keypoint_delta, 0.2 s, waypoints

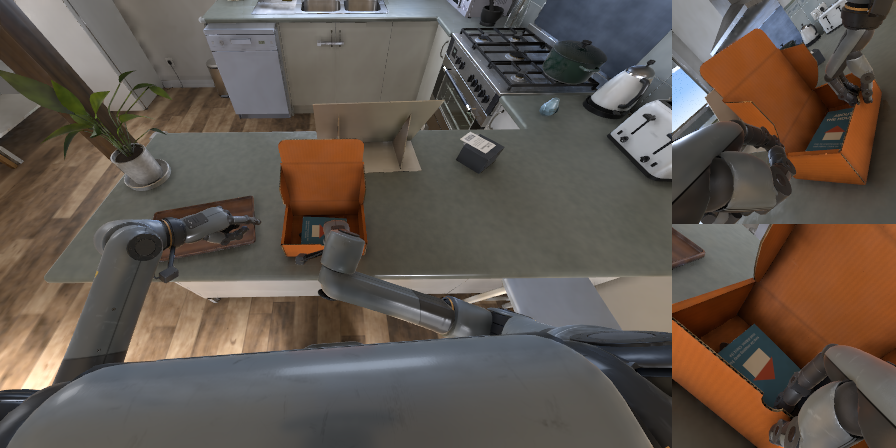R -11 588 301, 0 100 1, -8 -1 100, 0, tips 16 40 123, 24 53 124, 6 53 125, -13 52 120. L -260 511 291, 18 96 19, -67 27 -69, 0, tips 35 -77 94, 30 -110 121, 6 -40 65, -13 -38 60. Base. Head -4 57. Camera 651, 0 84 54, 100 0 0

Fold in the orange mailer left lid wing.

R500509501502500492501501501t506538478i498480489m500487493r500495498 L500501503500500498500500498t500500500i500500499m500500500r500501501 B500500500
